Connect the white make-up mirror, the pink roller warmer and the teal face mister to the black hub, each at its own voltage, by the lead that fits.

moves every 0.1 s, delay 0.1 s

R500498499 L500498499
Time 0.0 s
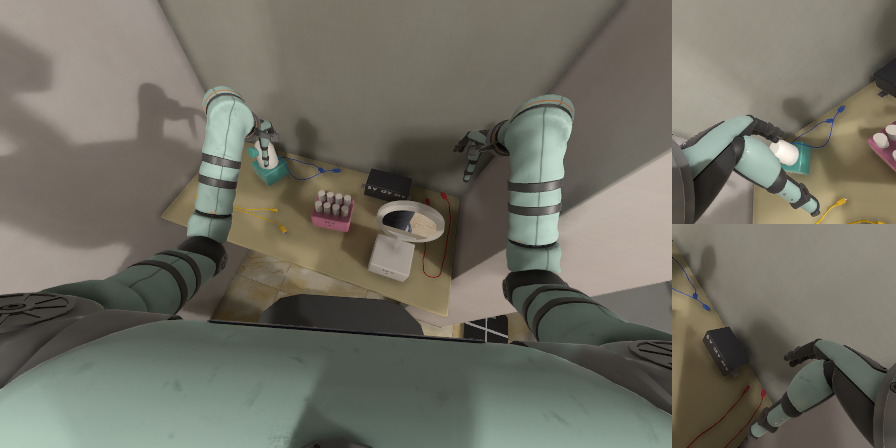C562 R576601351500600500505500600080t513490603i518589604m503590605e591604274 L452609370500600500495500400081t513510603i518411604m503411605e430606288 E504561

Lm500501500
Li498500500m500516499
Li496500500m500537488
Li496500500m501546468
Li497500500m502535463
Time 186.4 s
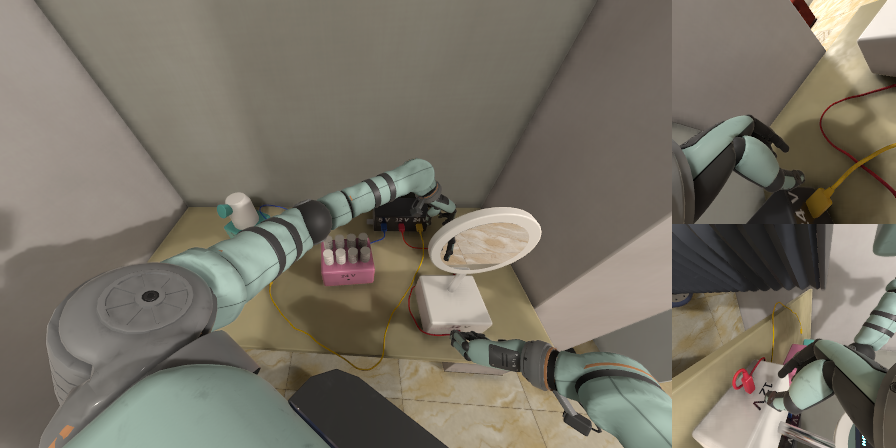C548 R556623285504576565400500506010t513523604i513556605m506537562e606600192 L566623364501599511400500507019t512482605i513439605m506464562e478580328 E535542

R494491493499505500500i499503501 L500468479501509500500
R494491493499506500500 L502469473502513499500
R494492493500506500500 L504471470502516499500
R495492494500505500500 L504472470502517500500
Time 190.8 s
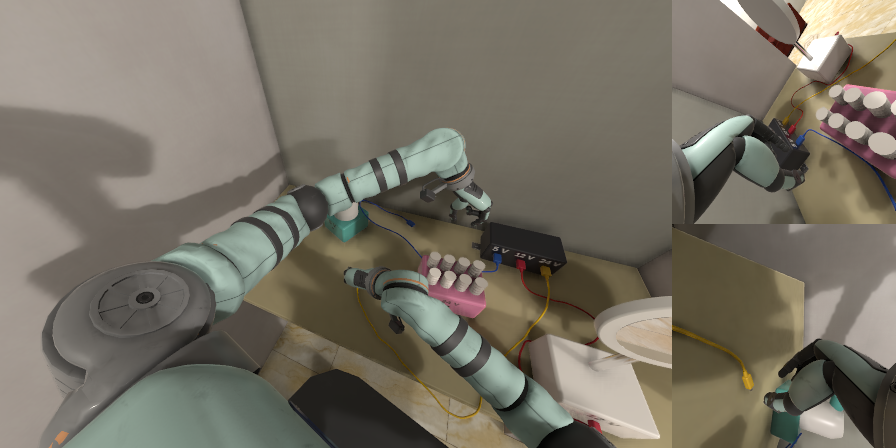C548 R506629326517577562403501526015t513520604i512559606m506537562e570606242 L569600343507599515410500543019t512482605i513439605m506464562e478574330 E535542

R499502507
R500500503
hold
hold
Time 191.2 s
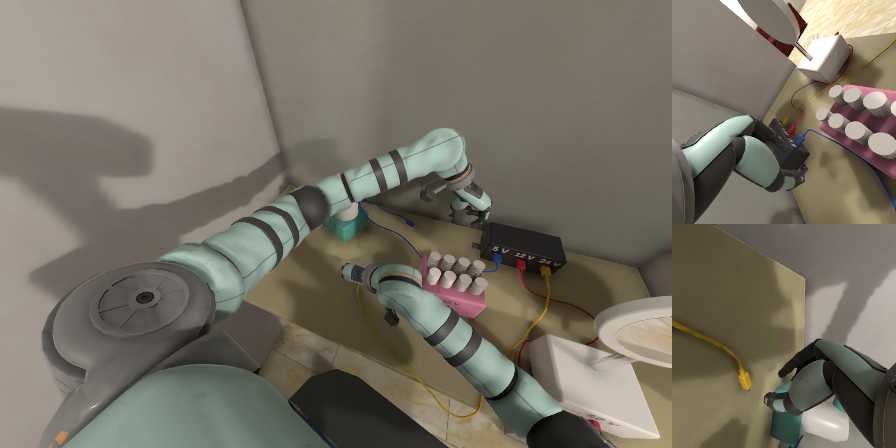C548 R505630328517577562403501526015t513520604i512559606m506537562e569606244 L569600343507599515410500543019t512482605i513439605m506464562e478574331 E535542

hold
hold
R501498498
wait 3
R501504500
R502511501
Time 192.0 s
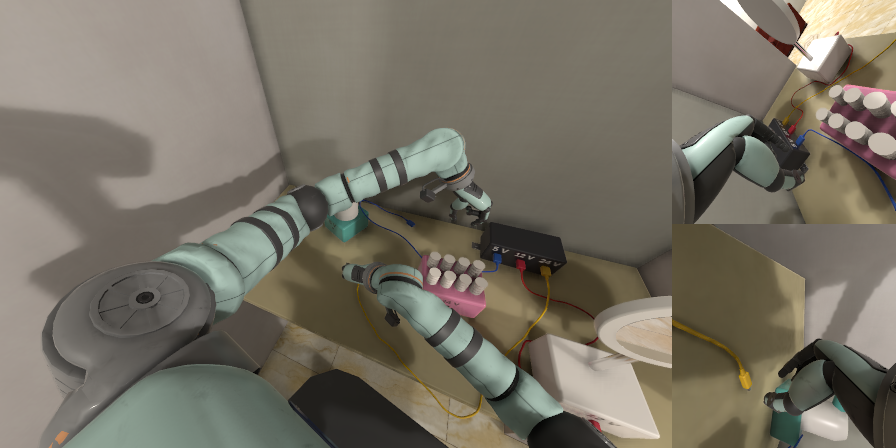C548 R506630328517577562403501526015t513520604i512559606m506537562e569606243 L569600343507599515410500543019t512482605i513439605m506464562e478574331 E535542

R502517502500500501500
R502522502
R501519500
R500513499
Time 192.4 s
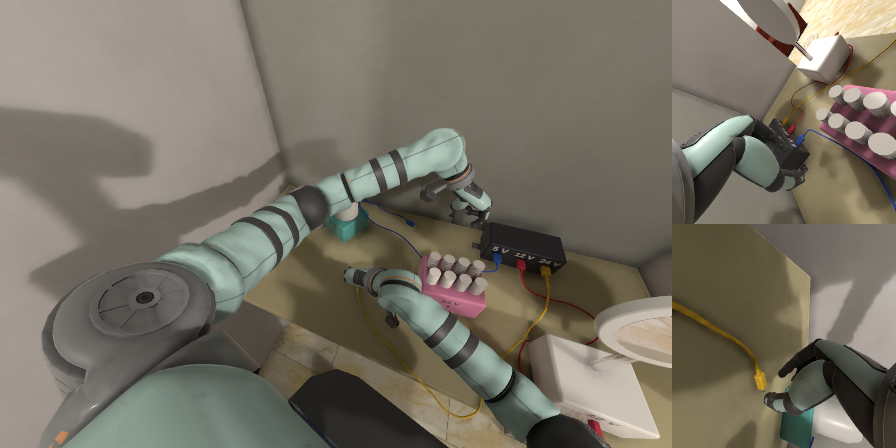C548 R507638330517577562403500526015t513520604i512559606m506537562e568607242 L569600343507599515410500543019t512482605i513439605m506464562e478574331 E535542

R499507499
R500503499
hold
R500501499t501501500
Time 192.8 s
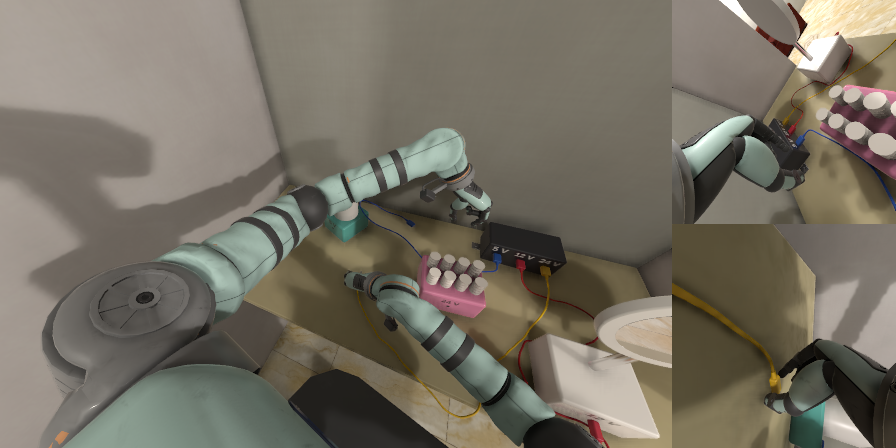C548 R507642330517577562404500526015t512520604i512559606m506537562e568608242 L569600343507599516410500543019t512482605i513439605m506464562e478574331 E535542

Ri501500500
R500501499500499500500
hold
Rt502501501
Rt502503501i501496500
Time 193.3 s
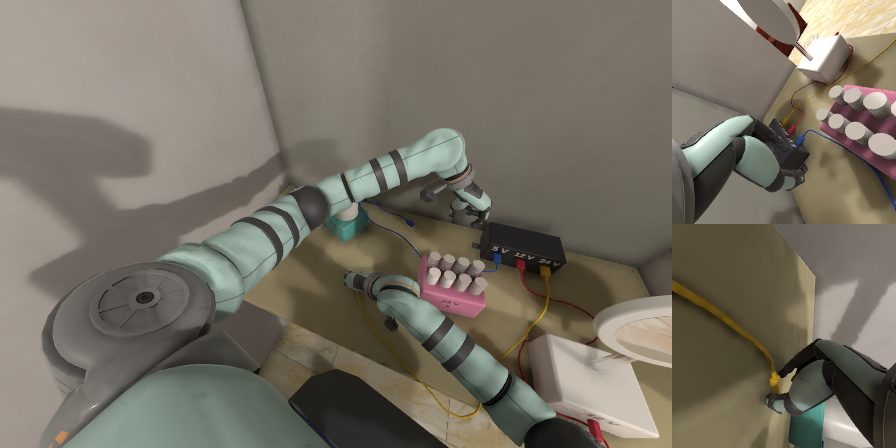C548 R506642330516577562403499526015t511520604i512559605m506537562e568608242 L570600343507599516410500543019t512482605i513439605m506464562e478574331 E535542

Rt502505500i501494500
Rt502507500
Ri501493500
Rt501507499i501492499
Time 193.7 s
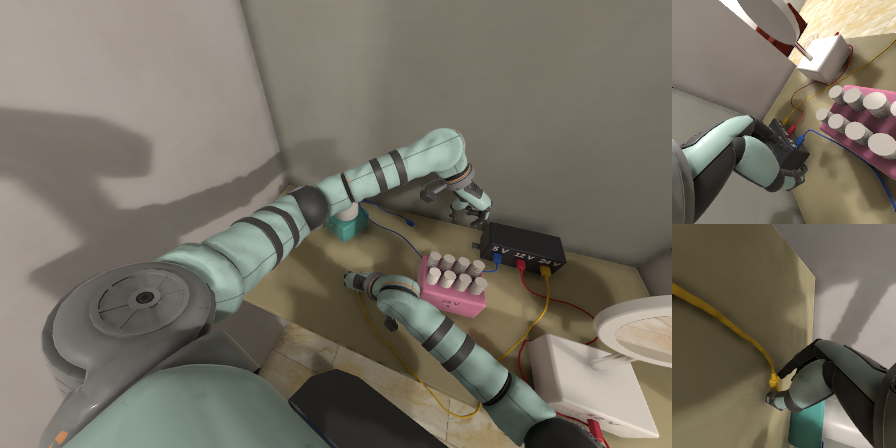C548 R506642330516577562403499525010t511524605i512557606m506537562e568608242 L570600343507599516410500543019t512482605i513439605m506464562e479574331 E535542

Rt501507499i501491499
Ri501490499
Rt501504500
Rt501503500i502489499
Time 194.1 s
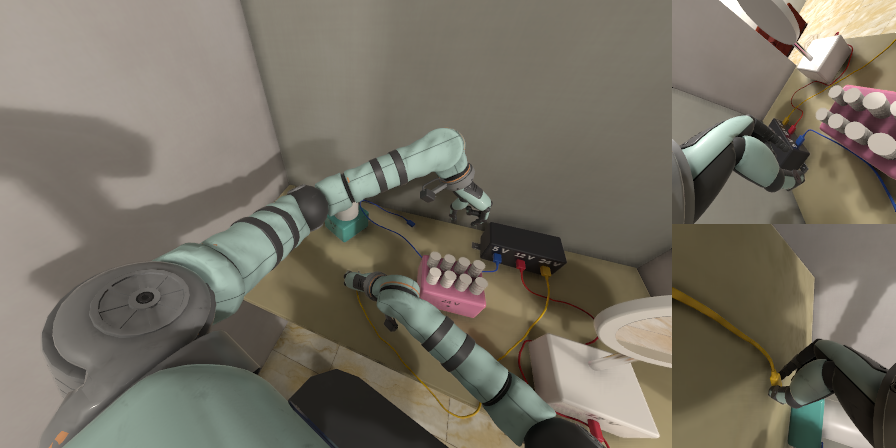C548 R506642330515576563403499525002t512531604i512554607m506537562e568608242 L570600343507599516410500543019t512482605i513439605m506464562e479574331 E535542

Rt500503500i502488498
Rt500501499i501490497
Rt501507497i503485495m500500499
Rt502513495i504481493m500500497
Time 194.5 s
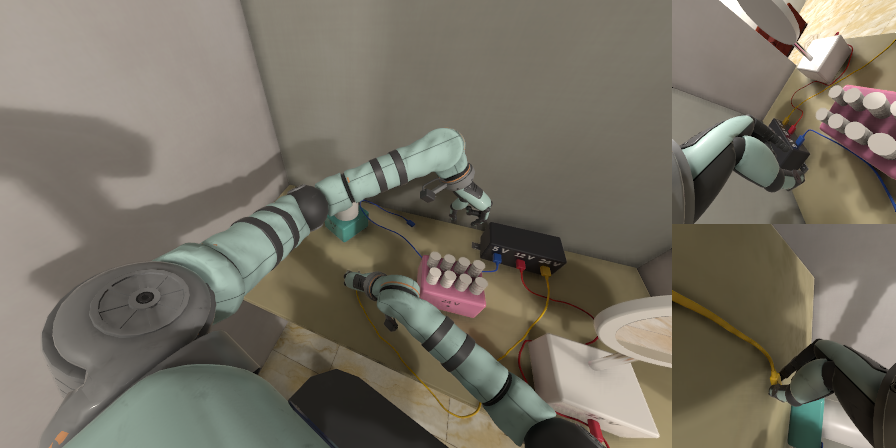C548 R506642330515576563403499525000t513531604i513551607m506537562e568608242 L570600343507599516410500543019t512482605i513439605m506464562e479574331 E535542

Rt502514494i504480492
Rt501513495m500500497
Ri501480492m500500497
hold
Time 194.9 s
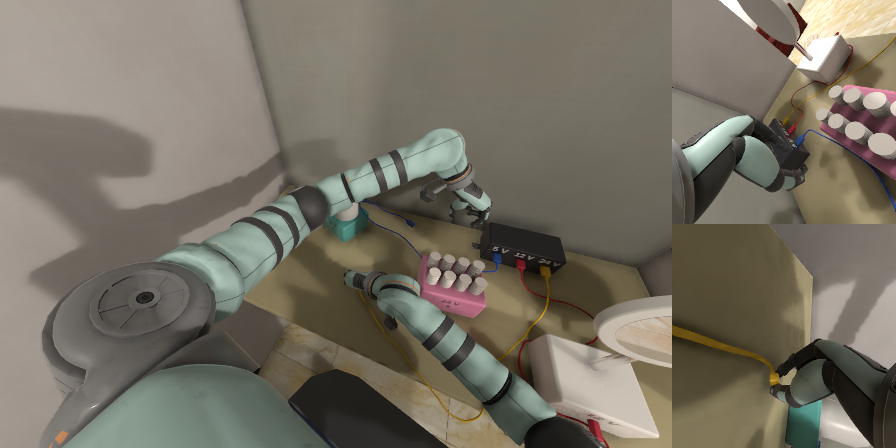C548 R506641330515576563403498525000t510532603i520548606m506537558e568607242 L570600343507599516410500543019t512482605i513439605m506464562e479574331 E535542

Rm500500497
Ri494488495
hold
Rm500500498
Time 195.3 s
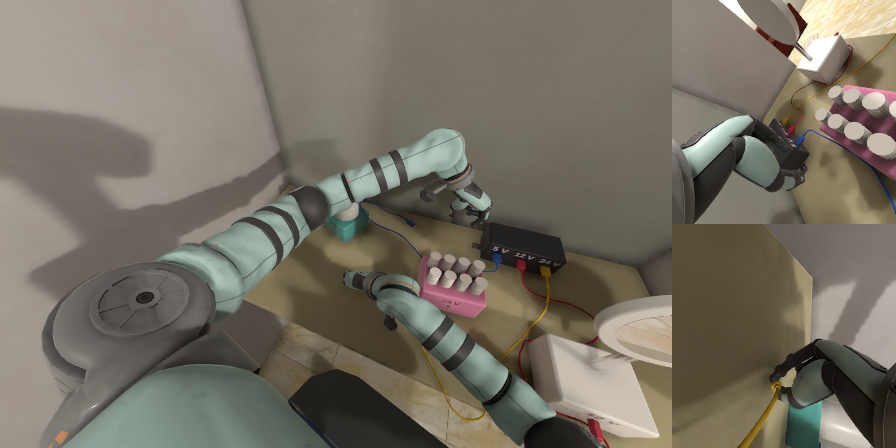C548 R506641330515577562403499525000t504533602i519543605m506537555e568607242 L570600343507599516410500543019t512482605i513439605m506464562e479574331 E535542

Rt510511497i498490495m500501498
Rt510513497i500488495
Rt510515496i502486494
hold
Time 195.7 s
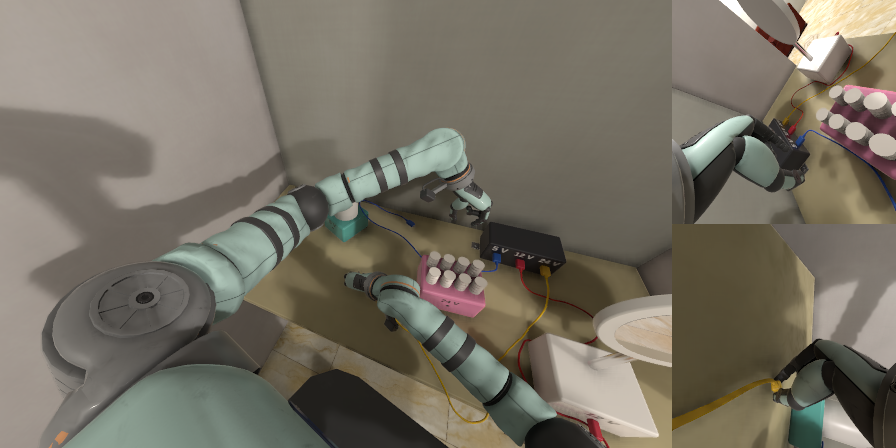C548 R506642330516577562403499525000t506529604i515545605m506538553e568607242 L570600343507599516410500543019t512482605i513439605m506464562e479574331 E535542

Rt506517495
Rt508516495
hold
hold
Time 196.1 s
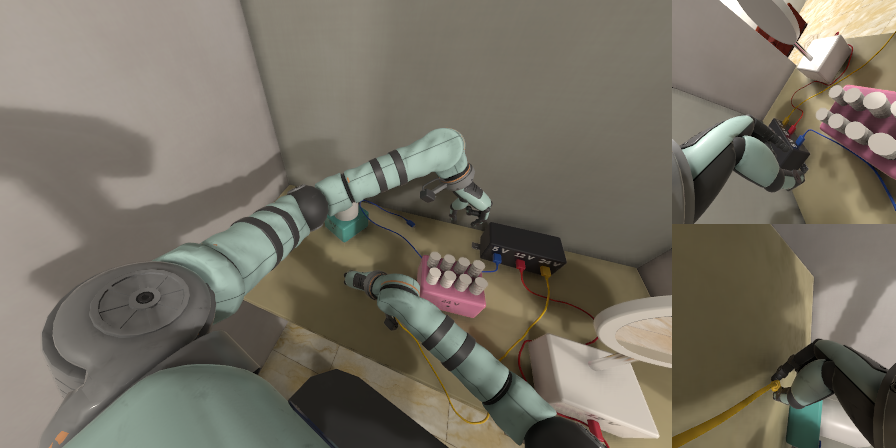C548 R506641330516576563403499525000t506531604i518544605m506538553e568607242 L570600343507599516410500543019t512482605i513439605m506464562e479574331 E535542

R501504497t506511497i498489495
R501502497t502503499i499497499
R501501498t500499500i501500500
R500499499i501501500
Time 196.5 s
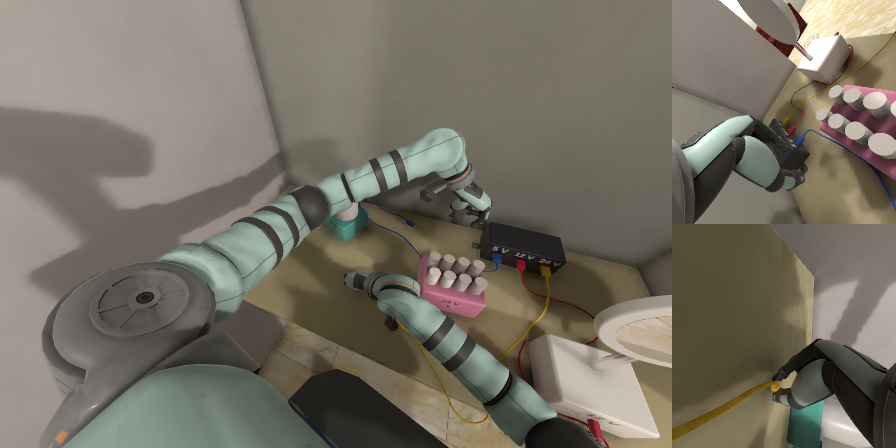C548 R506641330516576562403499525001t505528604i517545606m506538553e568607242 L569600343507599516410500543019t512482605i513439605m506464562e478574331 E535542

Rt501499500i501502500
Rt501499500i501503500
Rt503495500i500509500m500499503
Rt506490500i500515500m500499506
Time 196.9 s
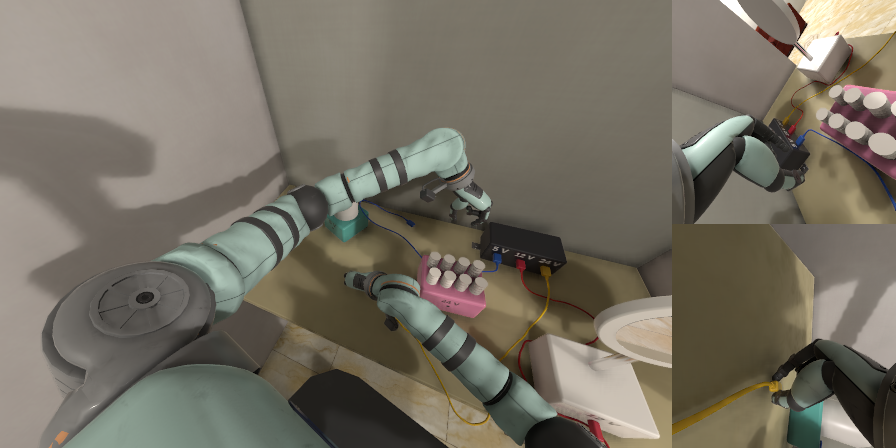C548 R506641330516577562403499525004t506526604i517547605m506537554e568607242 L569600343507599516410500543019t512482605i513439605m506464562e478574331 E535542

Rt506492500i497517500m500499506
Rt504497500i495514500m500500505
Rt502499500i494510499m500500504
R500497499500498500500t501499500i497501500
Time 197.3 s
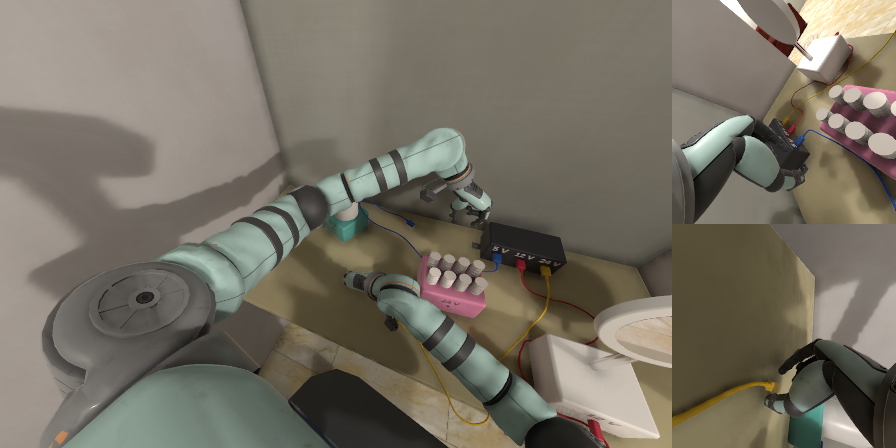C548 R506641329516577562403500525019t512519604i513565605m506536561e568607242 L569600343507599515410500543019t512482605i513439605m506464562e478574331 E535542

R500495499500496500500i500497501
R501494498500492500500i501495501
R501494498500488500500
R502496499500485500500
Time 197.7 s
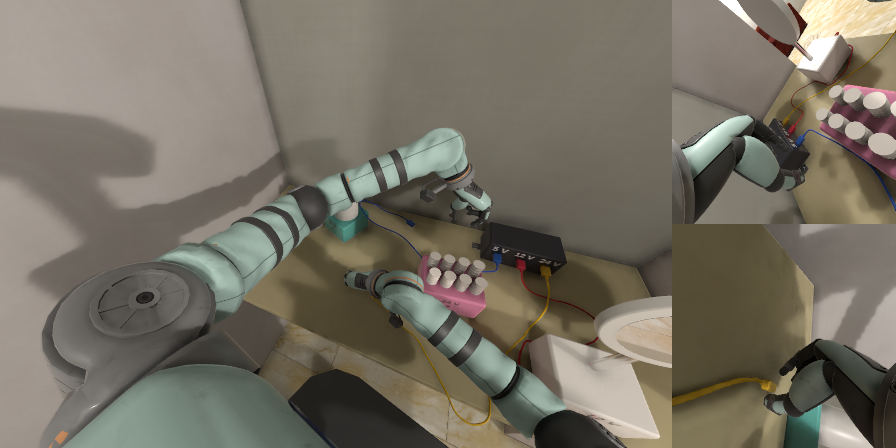C548 R506640329509577564401500514018t512518604i513561605m506536562e573603245 L569600343507599516410500543019t512482605i513439605m506464562e478574331 E535542

R503498499500484500500
R503497499500484500500
R503497499500486500500
R502498498500490500500
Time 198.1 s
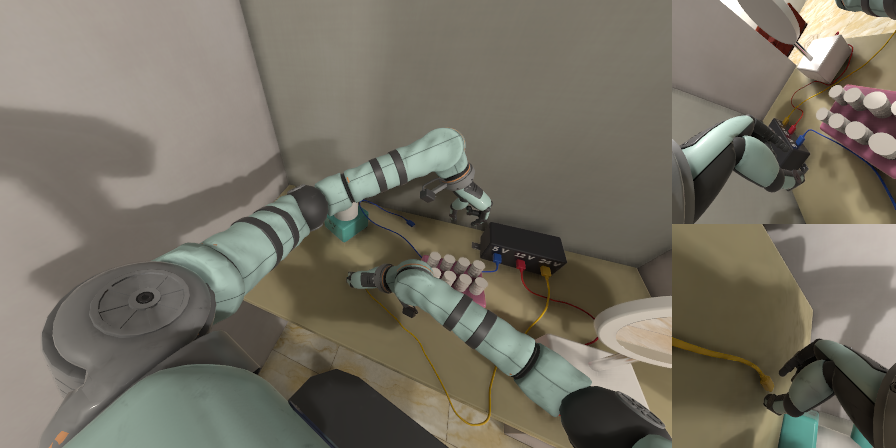C548 R507639329494577564400500490018t512518604i513561605m506536562e578595250 L569600343507599515410500543019t512482605i513439605m506464562e478574330 E535542

R500498498500493500500
hold
hold
hold
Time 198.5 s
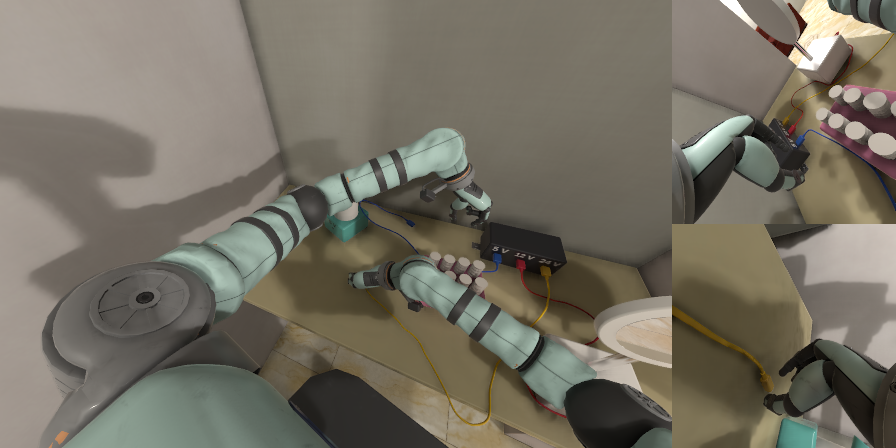C548 R507639329490577563401500484018t512518604i513561605m506536562e578594251 L569600343507599515410500543019t512482605i513439605m506464562e478574331 E535542

R500500499500499501500t500504500i500495500
R501501498
R501503498500500501500
R501504498500500502500i500497500
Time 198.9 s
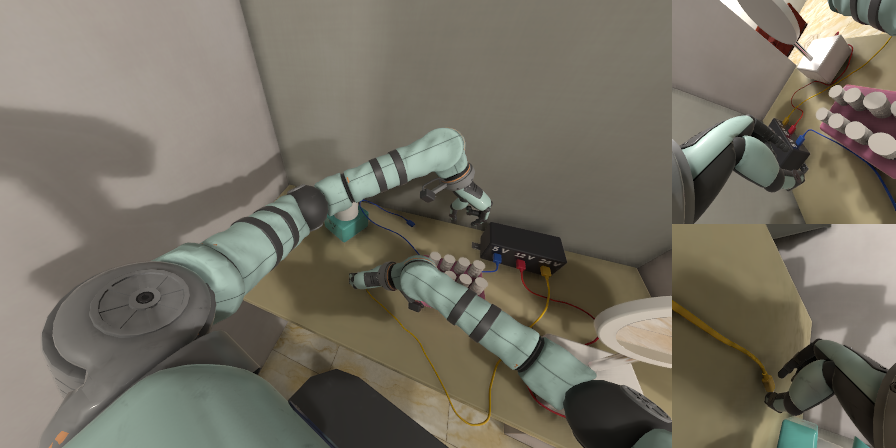C548 R507640329488577563401499483012t512521604i513557605m506536562e578595250 L569600343507599515410500543019t512482605i513439605m506464562e478574331 E535542

R500503499500500502500t501506499i501493498m500500499
R500502499t500499500i500499500m499500500
R500500499500500501500t501504499i501495499
Rt500499501i499503501m500500501
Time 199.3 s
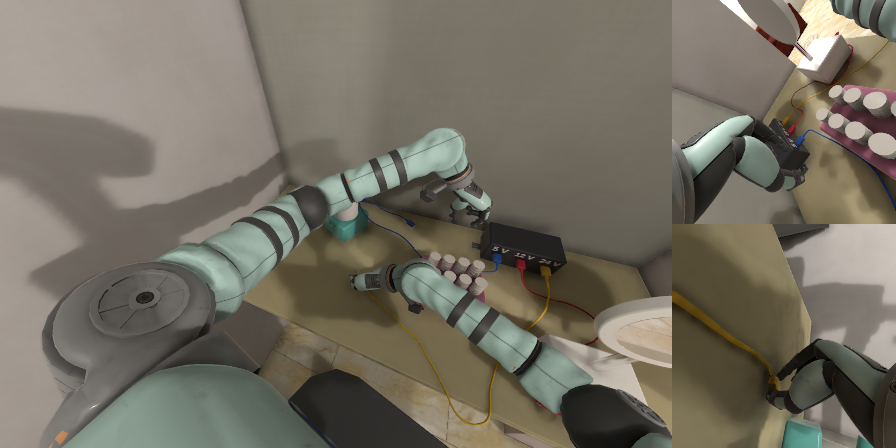C548 R507642329487576563401497483008t512524604i513553605m505536562e578596249 L569600343507599515410500543019t512482605i513439605m506464562e478574331 E535542

Rt500499501
R500499498t500498501
Rt500501500i500497500
Rt501505500i501495500
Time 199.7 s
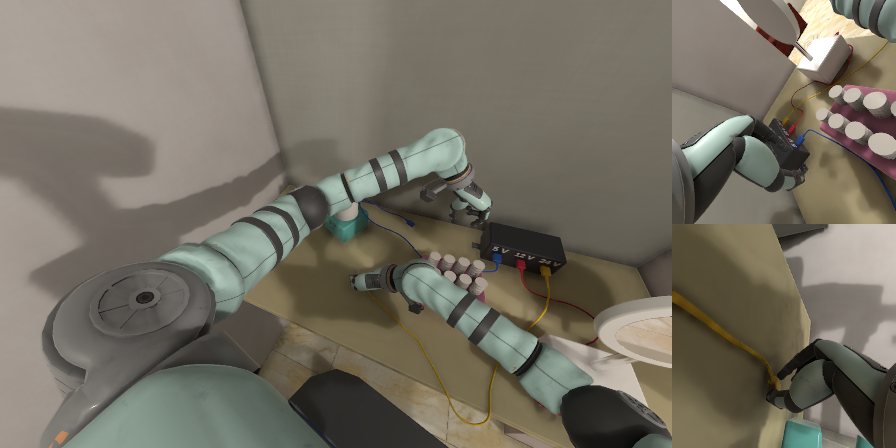C548 R507642329486576563401496483009t512524604i513554605m505536562e578596249 L569600343507599515410500543019t512482605i513439605m506464562e478574331 E535542

R500500499i501494500
Rt501505500i501495500
Rt501505500i500494500
Rt501501500i501493500
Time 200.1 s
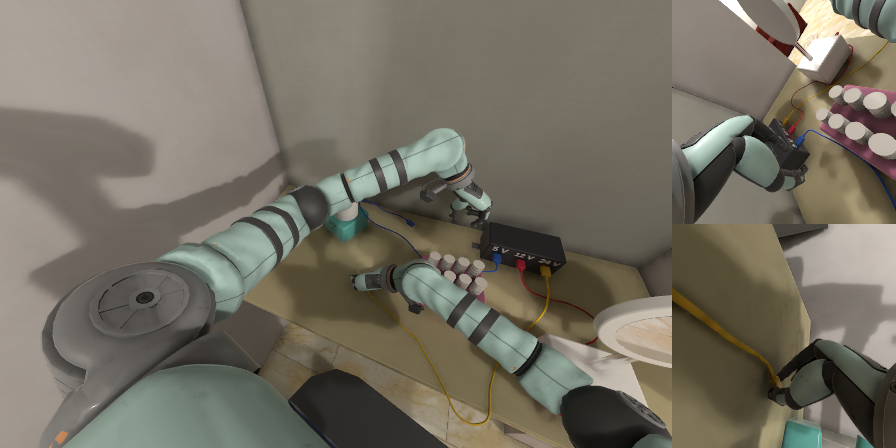C548 R507642329486576563401496483002t512528605i513550606m505536562e578596249 L569600343507599516410500543019t512482605i513439605m506464562e478574331 E535542

Rt501505499i501494498m500500499
Rt502511496i502489495m500500498
Rt503516494i503485493m500500497
Rm500500497
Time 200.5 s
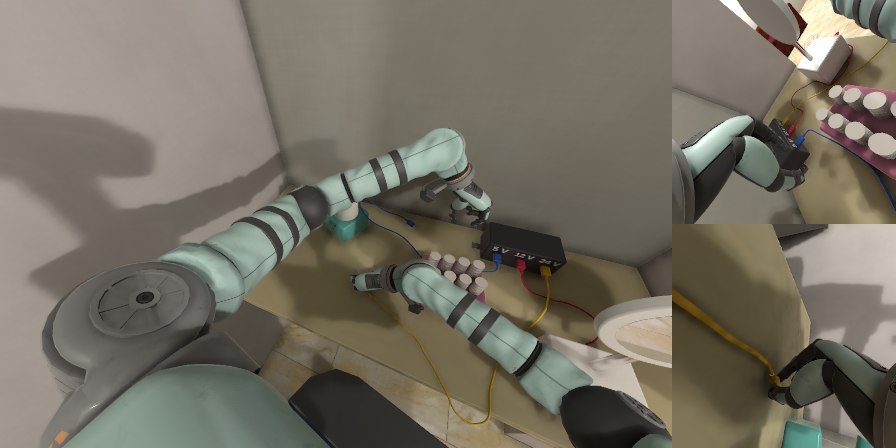C548 R507642329486576563401496483000t512530604i513548606m505536561e578596249 L569600343507599515410500543019t512482605i513439605m506464562e478574331 E535542

Ri503484493m500500497
R500499498t502517493i503480491m500500497
R500496496500502499500t504527487i506470484 L500501499499500501500
R499491494500506499500t505532483i507466479m500500497 L499504499498501501500
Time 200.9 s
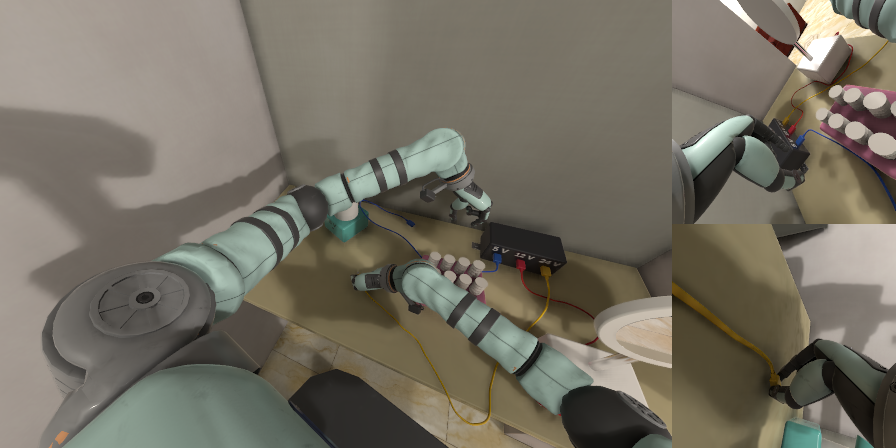C548 R507641329488576563401497485000t512530604i515548606m505537557e578596249 L569601343506599515410500543019t512482605i513439605m506464562e479574330 E535542

R497484490500510499500t505530485i505469482 L499508498496502502500
R497480486500514499500t505524490i505476488m500500498 L498512499494502503500
R504482482500514499500t504516494i503484493m500500498 L498516499492503504500
R511487478500512499500m500500498 L498519499491503505500
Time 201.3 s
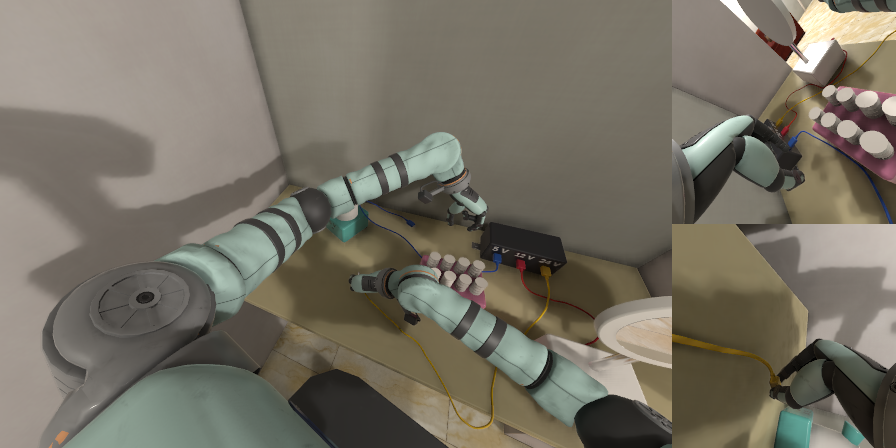C548 R507635324499577564400498501000t511530604i513547606m506537555e581597247 L569605343503600507411500546019t512482605i513439605m506464562e480575330 E535542

R517493476500510500500t505520492i504480491m500501498 L498521499491503506500
R519497476500508500500t505523490i505477488 L498522499491504506500
R520498476500507499500t505526488i506474486 L498522499490504506500
R520499477500506499500t505529485i506471483 L498522498491503505500
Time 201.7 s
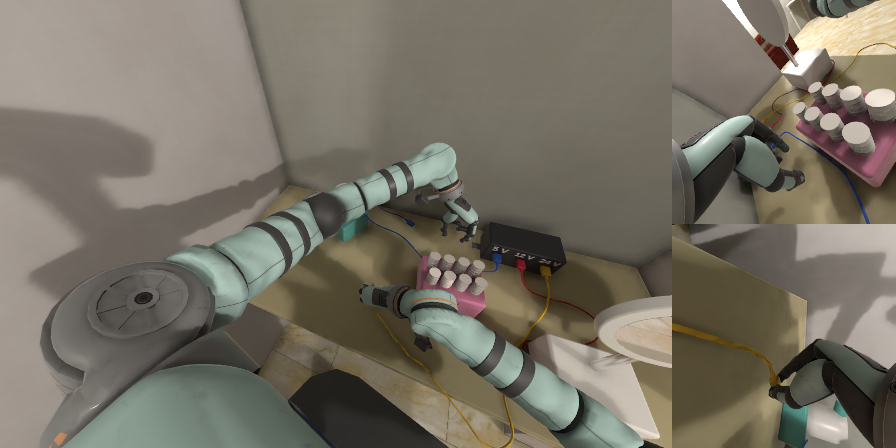C548 R516633313510576564401499516000t512530604i513547605m506538553e588604233 L568617342494599490414500551019t512482605i513439605m506464562e489575325 E535542

R520499477500506500500t506532483i507469481 L497521494495502503500
R520499476500506499500t506533481i507467479 L496518491
R520499477500506499500 L496514492
R521499479499505499500t507533482 L496510493
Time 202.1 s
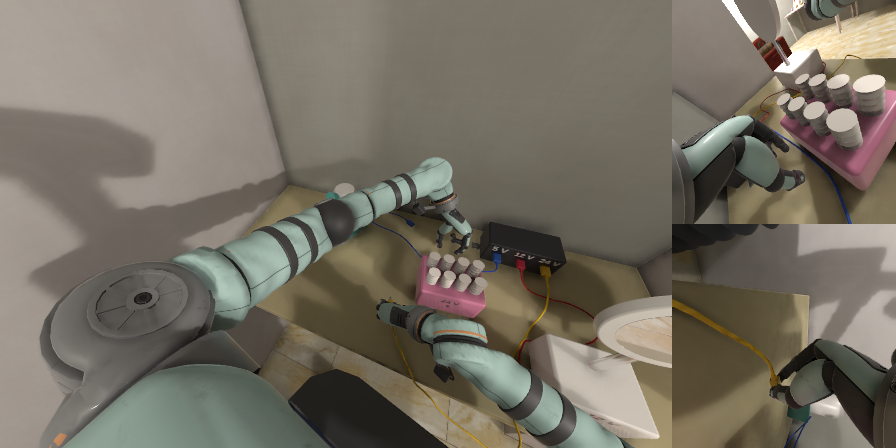C548 R525633304515576563403500524000t511530604i514547606m506538553e592606224 L566625340491598485415500553019t512482605i513439605m506464562e491577323 E535542

R524500483499503500500 L497505492
R527500487500502500500t507529485i506470482 L497502492
R529500490t506524489i504475487 L497500493
R529500491t505516494i503482492m500501499e519487482 L497499493
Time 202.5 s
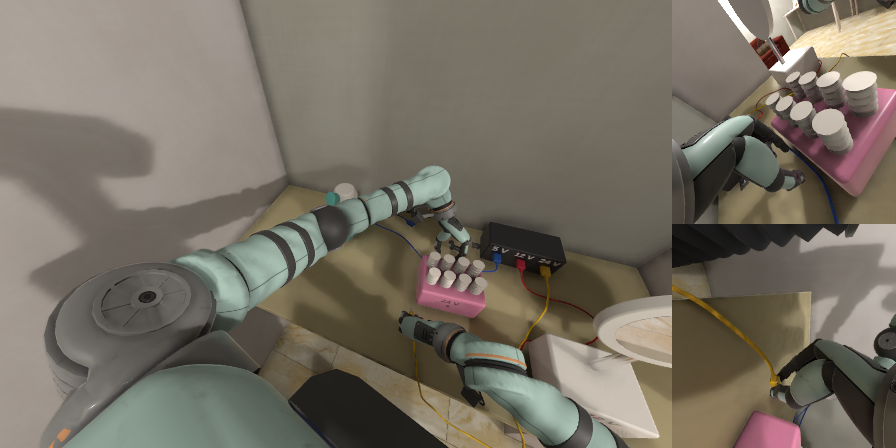C548 R538633297518577562404500529000t511530604i514547606m506538553e601603212 L565628337491599486415500553019t512482605i513439605m506464562e487581323 E535542

R528500491i503483493e518486483 L498498494
R525499492e516485485 L498498495
R519499494i503483493m500499500 L498498495
R512499496 L498498495
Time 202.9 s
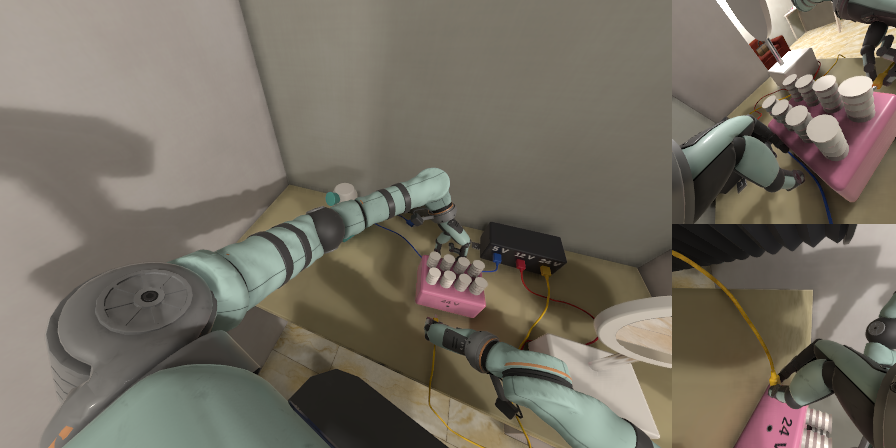C548 R549634294518577562404500529001t513530604i514548606m506538552e608597204 L565628335491599486415500552018t512482605i512440605m506464562e486582323 E535542

R505499497
Rt502516494m500500501 Li501499500
hold
Li502499500
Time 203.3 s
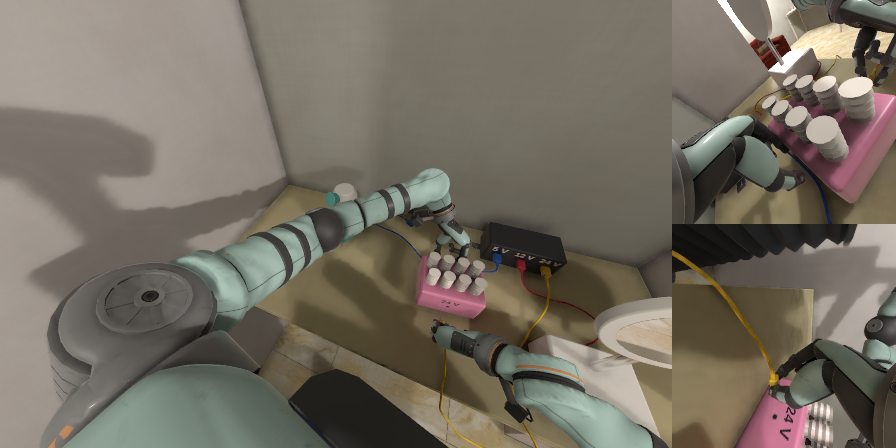C548 R550634293518577562404500529000t512530604i517548606m506538553e609596203 L565628335491599485415500552018t512482605i512440605m506464562e485582323 E535542

L498498496500501500500
Rt504515495i499482492
hold
R498498499
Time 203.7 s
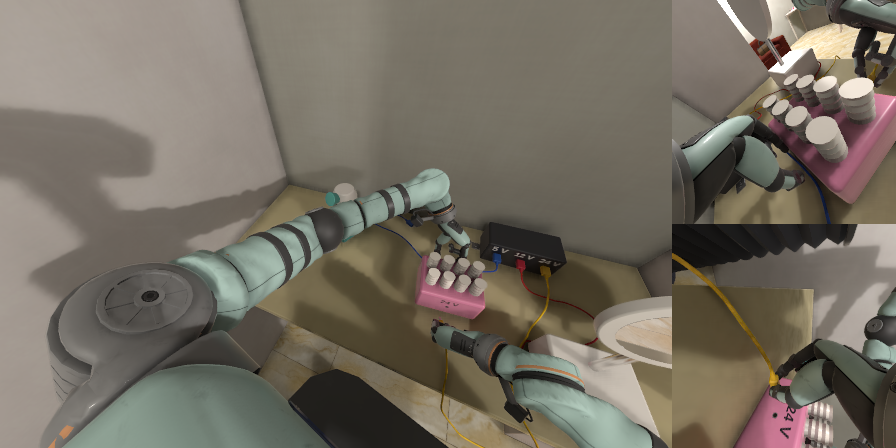C548 R550634293518577562404500529000t512530604i518548606m506538553e609596203 L565628335491598485415500552018t512482605i512439605m506464562e485582323 E535542

Rt505515494
hold
hold
R499499499 Li502500501
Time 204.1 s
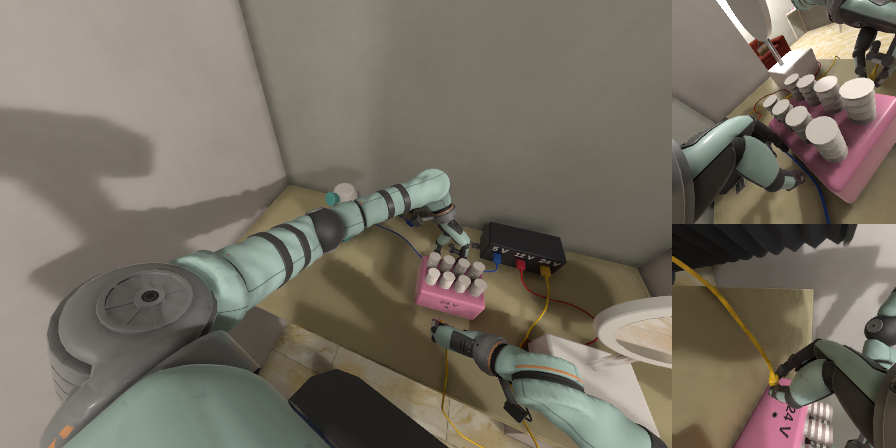C548 R550634293518577562404500529000t513530604i518548606m506538553e609596204 L565628335491598485415500552019t512482605i513439605m506464562e485582323 E535542

R500499500500501500500
R502499501501503500500t506516494i499481491
R504499503502507499500
R506499506503511499500 Li501501500
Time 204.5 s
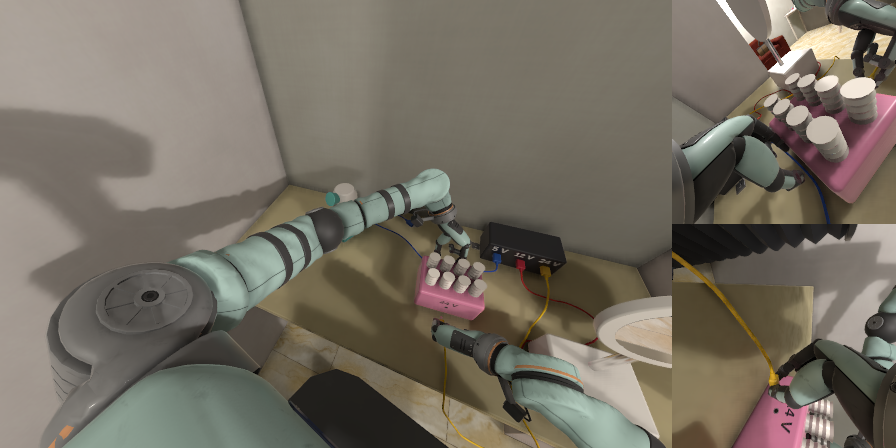C548 R552634294522576561406500534001t515530604i514548606m506538553e607598203 L565628335491598485415500552019t512482605i513438606m506464562e485582323 E535542

R507499507503510499500t503516494i502483493
R505499507502506499500t500518493i503483492
R503499505501503500500t498516494i503484493 Li501502499
R500499503
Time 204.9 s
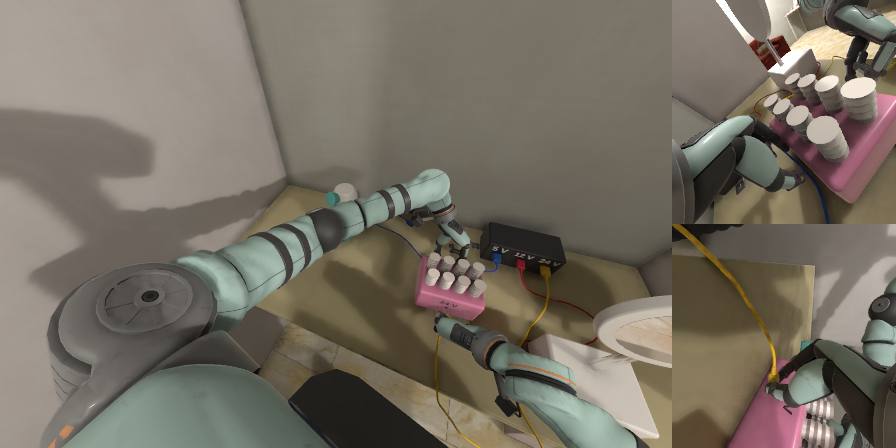C548 R555634298529574561410499543001t518530604i517548606m506538553e604602202 L565628335491598485415500552019t512482605i513439606m506464562e486582323 E535542

R499498501i500482492 Li500501499
R499498500
hold
Ri503483493
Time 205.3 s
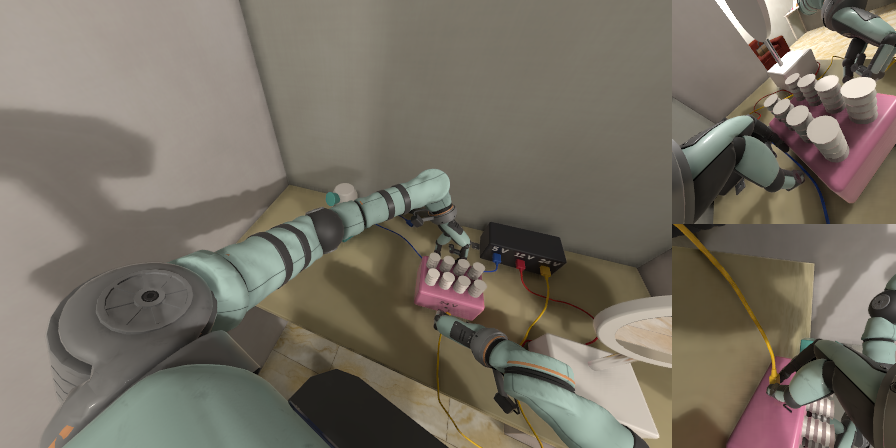C548 R555634298529574561410499544001t516530604i513548606m506538553e604602202 L565628335491598485415500553018t512482605i513440605m506464562e486582323 E535542

hold
R499499499500499499500 Li500500501
R499499499500498499500
R499499499500495498500t501516495i500482492
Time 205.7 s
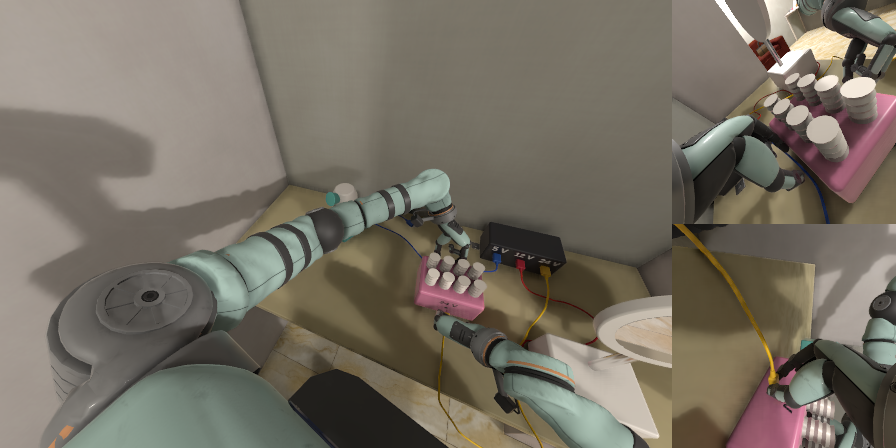C548 R555634298528574561409500542000t515530604i517548606m506538553e604602203 L565628335491598485415500553019t512482605i513439606m506464562e486582323 E535542

R500499499500491497500
R500499500499489497500
R499499500499488497500 Li500501500
R499499499499490497500t501518493i504481492
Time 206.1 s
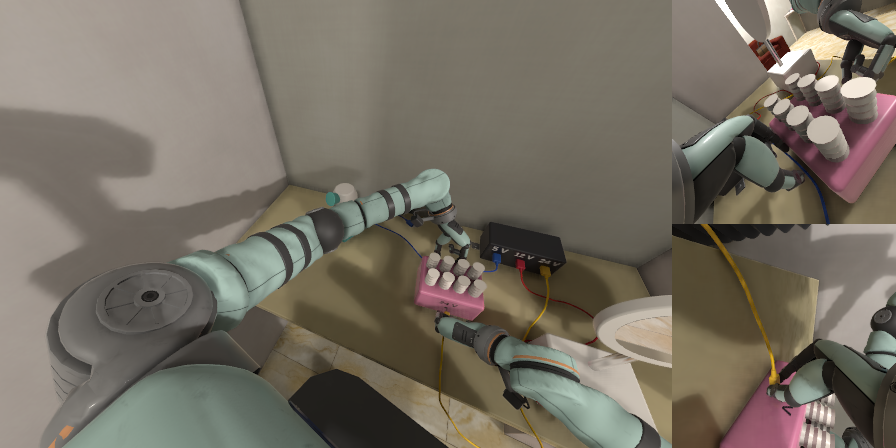C548 R555634298523573564405504530001t515529605i513548606m506538553e608597205 L565628335491598485415500553019t512482605i513439606m506464562e486582323 E535542

R499499499499493498500t500516494i503483493
R499499499500496499500
R499498500 Li501501499
hold
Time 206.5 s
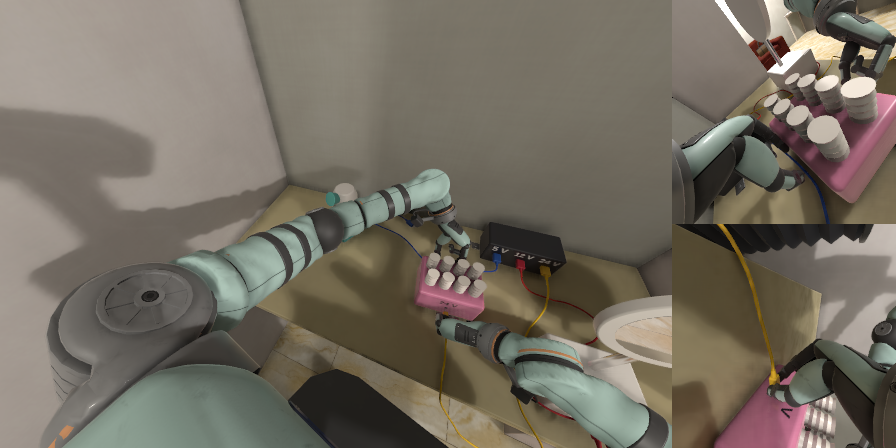C548 R555635299519573566402506521001t514530605i515548606m506538553e612591208 L565628335491598485415500553018t512482605i513440605m506464562e486582323 E535542

hold
hold
hold
R500498500
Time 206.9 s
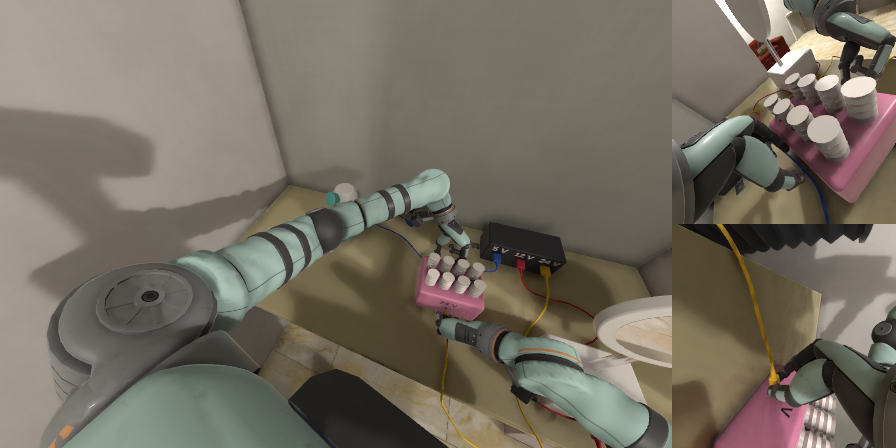C548 R555635299519573566402506521001t514530605i515548606m506538553e612591208 L565628335491598485415500553018t512482605i513440605m506464562e486582323 E535542

R501498501 Li500500501
R501498502 L498498498
R500498503500501500500 L498498497
R499499503500503500500t501517493i502480491 L498499497
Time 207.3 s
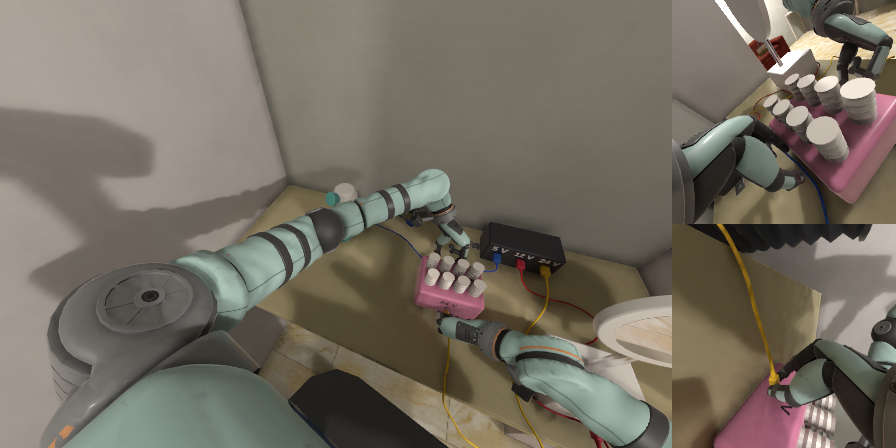C548 R555634299519573566403506521001t514530605i515548606m506538553e612591209 L565628335491598485415500553018t512482605i512440606m506464562e485583323 E535542

R500499504500504500500t501521491i503477489 L498499496
R500498505500503500500t502524489i504474486 L498499496i501500500
R500498504500502499500t502527487i505471484 L498500496
Rt502530485i507469481 Li501500500
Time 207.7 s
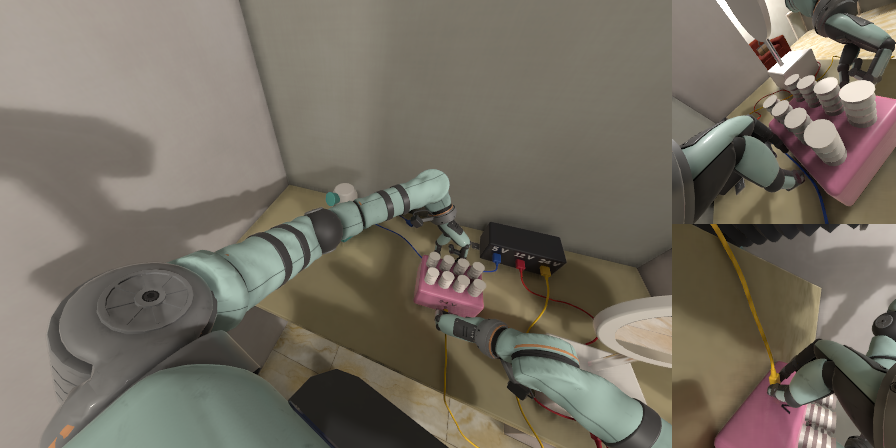C548 R555634300522573564404506525000t515530604i514548606m506538553e611593209 L565628335491598485414500552018t512482605i512440605m506464562e485583323 E535542

Rt502532482i508466478
R501499501 Li502500500
R501499501501500500500
L497499495
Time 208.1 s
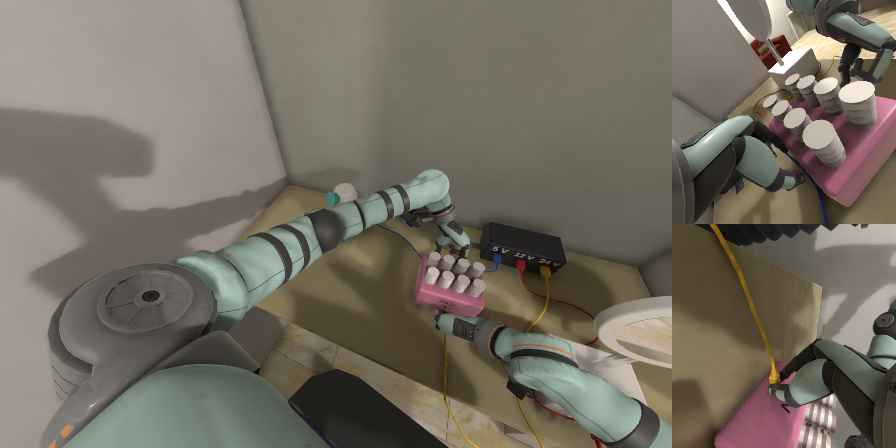C548 R555634300522573565403506525000t515531604i513548606m506538553e611593209 L565628334491598485414500552019t512482605i512439605m506464562e485583323 E535542

R501499502 L497499494
R501500503
R501499503500499499500 L497500493i503502500
R501499503
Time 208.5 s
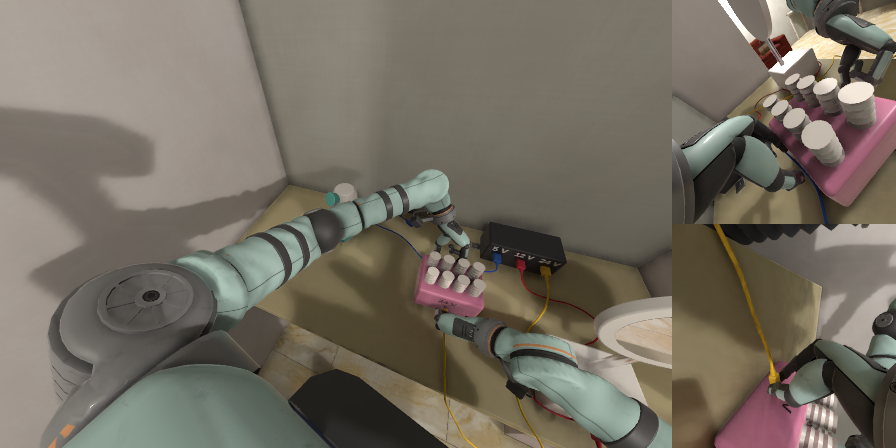C548 R555635301521573565403506525000t515531604i513548606m506538553e611592210 L564628334491598485414500551019t512482605i512438605m506464562e484583323 E535542

R501499503t501531483
R502498503501500500500 L497500492
Li504503500
hold
